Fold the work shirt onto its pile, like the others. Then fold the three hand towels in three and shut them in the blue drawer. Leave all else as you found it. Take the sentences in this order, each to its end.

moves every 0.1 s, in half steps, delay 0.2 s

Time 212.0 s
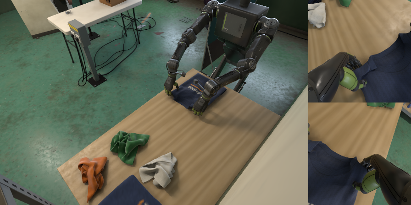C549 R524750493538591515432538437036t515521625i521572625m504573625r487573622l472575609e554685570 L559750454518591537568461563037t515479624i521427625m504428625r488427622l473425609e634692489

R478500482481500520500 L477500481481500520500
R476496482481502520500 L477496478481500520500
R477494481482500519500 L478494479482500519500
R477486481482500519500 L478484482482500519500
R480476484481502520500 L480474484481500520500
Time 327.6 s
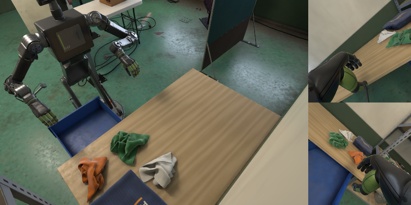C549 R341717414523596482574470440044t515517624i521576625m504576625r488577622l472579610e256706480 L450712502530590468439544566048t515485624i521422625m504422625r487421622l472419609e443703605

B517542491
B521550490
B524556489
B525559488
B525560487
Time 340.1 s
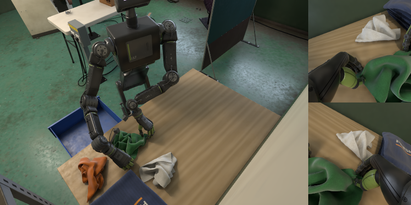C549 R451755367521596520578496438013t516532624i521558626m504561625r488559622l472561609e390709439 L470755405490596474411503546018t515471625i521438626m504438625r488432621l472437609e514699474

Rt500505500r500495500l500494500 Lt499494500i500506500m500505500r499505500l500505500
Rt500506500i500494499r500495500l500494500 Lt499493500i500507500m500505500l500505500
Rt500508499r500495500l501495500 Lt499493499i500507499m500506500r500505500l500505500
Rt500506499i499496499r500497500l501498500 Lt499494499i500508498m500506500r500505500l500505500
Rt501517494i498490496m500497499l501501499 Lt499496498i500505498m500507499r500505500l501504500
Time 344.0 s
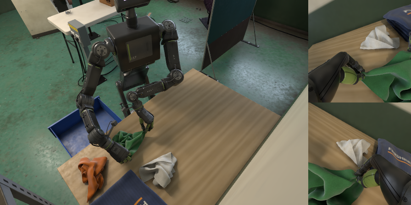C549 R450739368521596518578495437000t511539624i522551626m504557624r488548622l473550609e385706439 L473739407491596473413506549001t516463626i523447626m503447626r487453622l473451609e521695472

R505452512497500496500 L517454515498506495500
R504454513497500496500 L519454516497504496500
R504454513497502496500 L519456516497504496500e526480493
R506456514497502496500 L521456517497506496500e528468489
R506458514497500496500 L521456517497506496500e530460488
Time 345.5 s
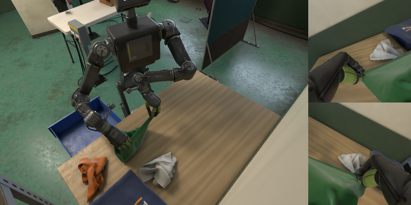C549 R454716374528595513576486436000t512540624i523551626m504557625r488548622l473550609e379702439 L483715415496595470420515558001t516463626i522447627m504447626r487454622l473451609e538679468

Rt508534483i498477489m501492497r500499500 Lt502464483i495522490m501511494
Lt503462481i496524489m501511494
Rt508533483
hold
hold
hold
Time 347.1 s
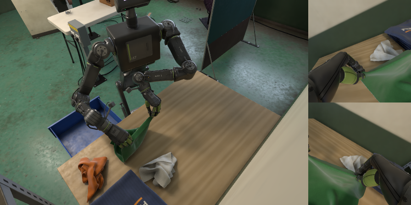C549 R455713377529595512578484440000t511542624i522552626m504557625r488547622l473549609e379702438 L484713415496595469420516558000t517462626i523447627m506448626r487454622l473451609e539678468

R526472529496502498500 L518474513496502496500e519472498
R526470529497502496500 L522472518497504496500e526454497
R529470528496504496500 L526470520498504495500i497515494e528448498
R529470528496504496500 L529470523497502496500e526450502
R528470530496502496500 L531472527497502496500e529448505
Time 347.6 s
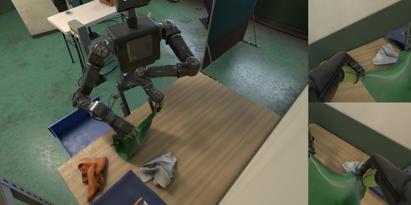C549 R462706383532594508577479440000t510540624i522551626m504557625r488547622l473549609e380703439 L489707418499594466423521560000t516462626i522446627m504447626r487454622l473451609e543671468

R526470529496502496500 L533470528498502495500e529448508
R526470529496504498500 L534470531498502495500t501479492e530446511
R527470527496504498500 L536468531497502496500e535442515
R528472530497502496500 L537470532498504495500e535444520
R528468530496502496500 L537466532t501478492i500517494m501507497e533442523
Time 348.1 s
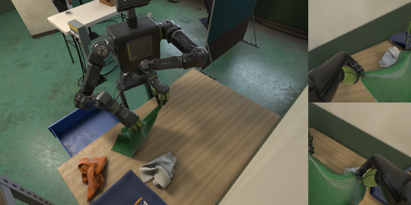C549 R469698390535593503574474438000t510540624i522550626m504557625r488547622l473549609e383704438 L497699424502593463425526561000t516462626i520445627m504447626r487454622l473451609e551657470

R529470528496504496500 L539468533497502496500t501479492i500516494e531440527
R529472528497504496500 L537470532498502495500e530444529
R527466527496504496500 L537466530498502495500t501479492e527440531
R524472528 L537470530498502495500e525440535
R526472529495502497500 L535470529497502496500e523440539
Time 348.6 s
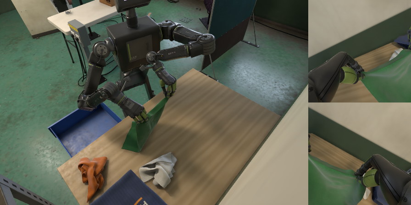C549 R477691397539592499571469437000t510540624i522550626m504557625r488547622l473549609e388705436 L508691432505592461428531563000t516462626i520446627m505448627r487454622l473451609e560642476

R527470527495502497500 L534470526497502496500e522446540
R525470526496504496500 L533470523498502495500e522458540
R526470524 L530472520497502496500
R527470522497502496500 L530472520497502496500
R527470522496502496500 L531470518497502496500
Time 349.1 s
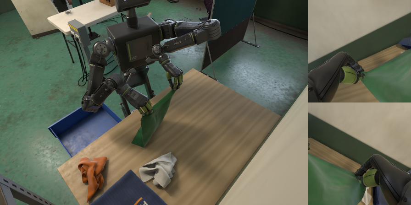C549 R484684403542591495568465436000t510540624i522550626m504557625r488547622l473549609e395704432 L517684438508591459431535563000t516462626i520446627m505448627r487454622l473451609e566627486

R528472521 L532470516497502496500
R529472519496502498500 L529472513497502496500
R529472517496502496500 L517482506
R528472516 L505492503
R517482511
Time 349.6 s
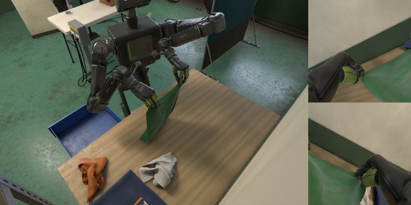C549 R492676408544589491566461436000t510540624i522550626m504557625r488547622l473549609e404702428 L525676442510589456433538564000t516462626i520446627m505448627r487454622l473451609e574624498

R504492502498500499500
hold
hold
R498498504
hold
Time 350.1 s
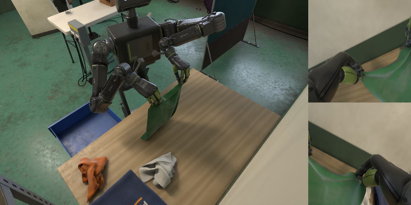C549 R495673409545588490566459437000t510541624i522550626m504557625r488547622l473549609e409700427 L525676441510589456433538564000t516462626i520446627m505448627r487454622l473451609e575624499

hold
R498498504 L497500501
hold
hold
hold
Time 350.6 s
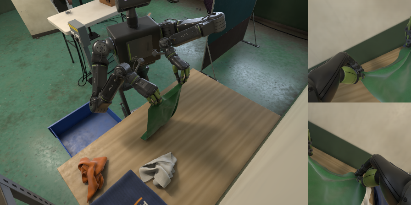C549 R495673409545588490566459437000t510541624i522550626m504557625r488547622l473549609e409700427 L525677441510590457433538564000t516462626i520446627m505448627r487454622l473451609e575624499

hold
hold
hold
hold
hold
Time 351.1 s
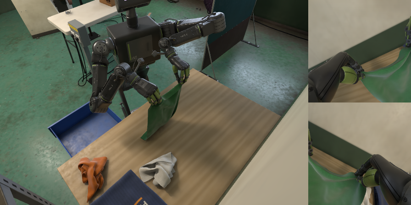C549 R495673409545588490566459437000t510541624i522550626m504557625r488547622l473549609e409700427 L525676441510589456433538564000t516462626i520446627m505448627r487454622l473451609e574624499

hold
hold
R498494499500504500500 L503492499498502499500
R498490495502506501500 L505486494498504499500
R498486490502506501500 L511480488500506500500
R499484488502508501500 L513476482502510501500e517492538
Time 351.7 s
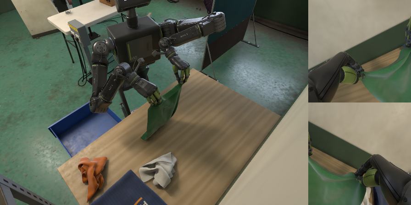C549 R495673409545589489564459435000t510541624i522550626m504557625r488547622l473549609e409700426 L526676441510589456434539564000t516462626i520446627m505448627r487454622l473451609e575624499

R497480487502510501500 L514472480499512502500
R497476487501510503500 L514470480499512502500
R496474489501512503500 L514468480500510500500
R496474491502512501500 L514466480500510500500
R495474493502512501500 L513466479500512500500
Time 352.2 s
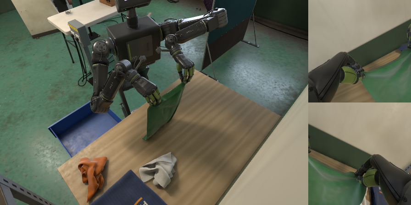C549 R494668405543590487560461430000t510541624i522550626m504557625r488547622l473549609e412696423 L529669435505590456440538570000t516462626i520446627m505448627r487454622l473451609e579623508

R494470495502512501500 L511466479499512502500
R495470497502512501500 L510468480501512503500
R494468499502512501500 L512466481502514501500
R494466499501512503500e512460481 L509464482502514501500e505494521
R494464499501514503500e500450478 L509464482502514501500e503494517
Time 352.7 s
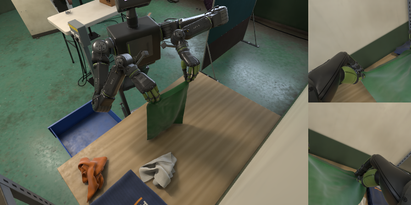C549 R493661403540590484552464422000t510541624i522550626m504557625r488547622l473549609e417690420 L532661429499590457447536577000t517462626i520446627m505448626r487454622l473451609e582623515

R495464497502514501500e494446477 L508466484500512500500e503496513
R496466500502512501500e495448479 L505470485500510500500
R497472501502508501500e496458485 L504474488499508502500
R497478501500506500500e494470490 L502480492501506503500
L502488496500504500500m500506497
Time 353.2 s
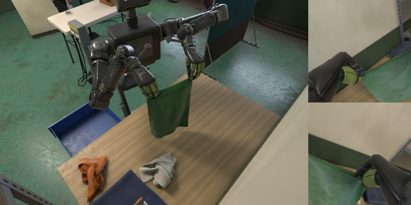C549 R492653402537591481543465416000t510541624i522550625m504557625r488547622l473549609e418677414 L535652424494591458457535583000t517462626i520446627m505448626r487454622l473451609e583622519

R496494503
hold
hold
hold
hold
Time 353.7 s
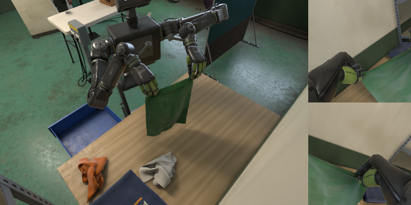C549 R492651402537591481541466416000t510541624i522550625m504557625r488547622l473549609e417673413 L535651423493591458458535584000t517462626i520446627m504449626r487454622l473451609e583622520

hold
hold
hold
hold
hold
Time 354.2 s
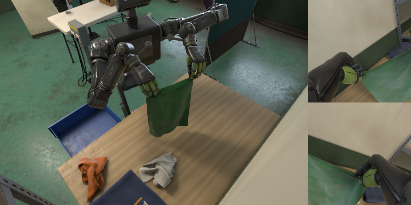C549 R492651402537591481541465416000t510541624i522550625m504557625r488547622l473549609e417673413 L535651423493591458458535584000t517462626i520446627m504449626r487454622l473451609e583622520

hold
hold
hold
hold
hold
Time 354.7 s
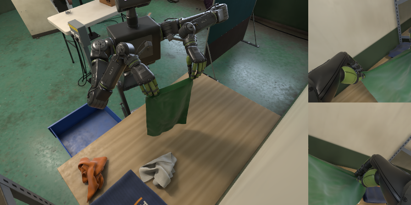C549 R492651402537591481541465416000t510541624i522550625m504557625r488547622l473549609e417673413 L535651423493591458458535584000t517462626i520446627m504449626r487454622l473451609e583622520

hold
hold
hold
hold
hold
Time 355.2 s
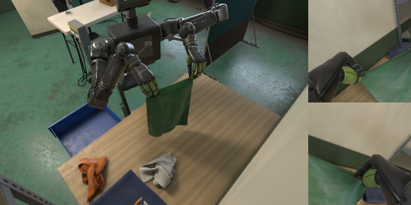C549 R492651402537591481541465416000t510541624i522550625m504557625r488547622l473549609e417673413 L535651423493591458458535584000t517462626i520446627m504449626r487454622l473451609e583622520

hold
hold
hold
hold
hold
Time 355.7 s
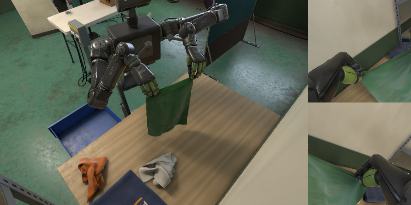C549 R492651402537591481541465416000t510541624i522550625m504557625r488547622l473549609e417673413 L535651423493591458458535584000t517462626i520446627m504449626r487454622l473451609e583622520

hold
hold
hold
B499500501
B498500501
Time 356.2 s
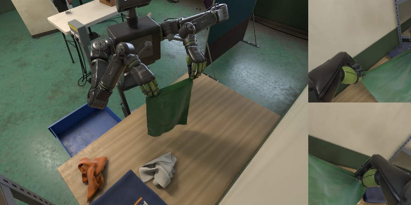C549 R492651402537591481541465416000t510541624i522550625m504557625r488547622l473549609e417673413 L535651423493591458458535584000t517462626i520446627m504449626r487454622l473451609e583622520

B497500501
B496500502
B495500502
B495500503
B494500503
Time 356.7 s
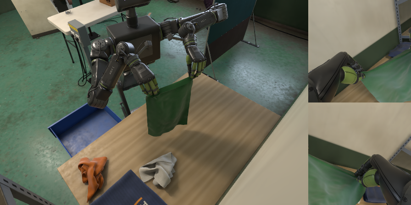C549 R492651404537591481542466416000t510541624i522550625m504557625r488547622l473549609e417673414 L535651425493591458458535584000t517462626i520446627m504449626r487454622l473451609e582622521

B493500504
B493500504
B492500504
B491500504
B490500505
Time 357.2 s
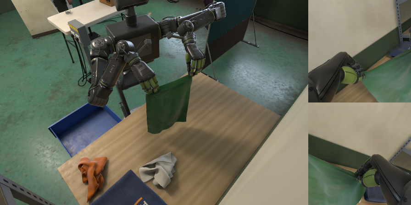C549 R492651407537591481543465416000t510541624i522550625m504557625r488547622l473549609e417673416 L535651429493591458457535583000t517462626i520446627m504449626r487454622l473451609e581622526

B489499506
B489499506
B488500506
B488500506
B487500506
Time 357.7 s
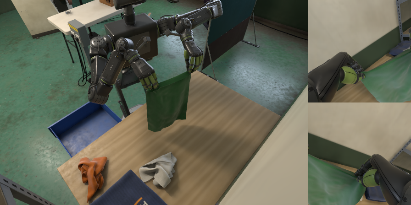C549 R492651413537591482544465417000t510541624i522550625m504557625r488547622l473549609e417673420 L534651436494591458455535582000t517462626i520446627m504449626r487454622l473451609e578622533

B487500507
B486500507
B485500507
B485500508
B485499508
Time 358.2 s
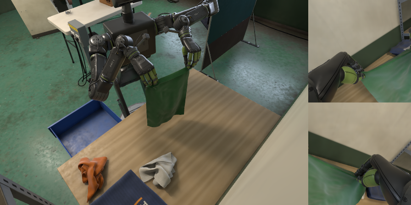C549 R491651420538591483547466418000t510541624i522550625m504557625r488547622l473549609e416673426 L533651444495591458453535581000t517462626i520446627m504448626r487454622l473451609e575622542

B484499508
B484500508
B484500509
B483500509
B482500509
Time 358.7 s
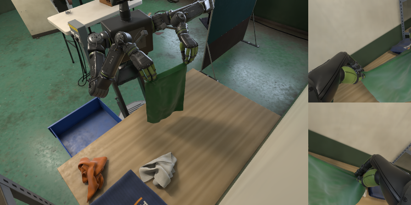C549 R490651429538591484549465420000t510541624i522550625m504557625r488547622l473549609e415673432 L531651454497591458451535580000t517462626i520446627m504448626r487454622l473451609e570622553

B483500508
B483499509
B483499509
B482500509
R497498501 B482500509
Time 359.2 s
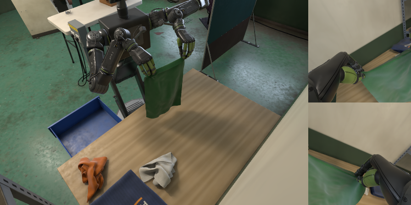C549 R489651438539591485552465422000t510541624i522550625m504557625r488547622l473549609e414673439 L529651465498591458448535578000t517462626i520446627m504448626r487454622l473451609e565622565

B482500509
B483499509
B483499509
B482500509
B482500509
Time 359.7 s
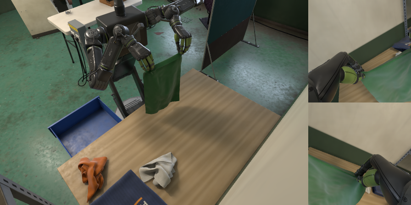C549 R488651448539591487554465423000t510541624i522550625m504557625r488547622l473549609e412673446 L527651476499591458445535576000t516462626i520446627m504448626r487454622l473451609e559622577

B483500508
B484500508
B484500508
B484499509
B484499509
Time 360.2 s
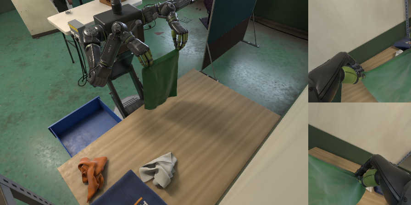C549 R486651457540591488557465425000t510541624i522550625m504557625r488547622l473549609e410673452 L524651486501591458443535574000t516462626i520446627m504448626r487454622l473451609e553622588

B484500508
B485500507
B485500507
B486500508
B486500507
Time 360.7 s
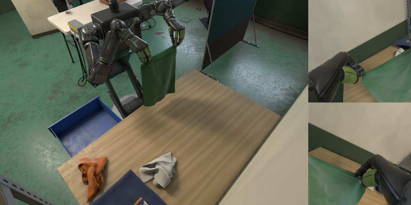C549 R484651465540591489559465427000t510541624i522550625m504557625r488547622l473549609e408673458 L521651495502591458441535573000t516462626i520446627m504448626r487454622l473451609e546622599

B487499507
B488499506
B488500506
B488500506
B489500506
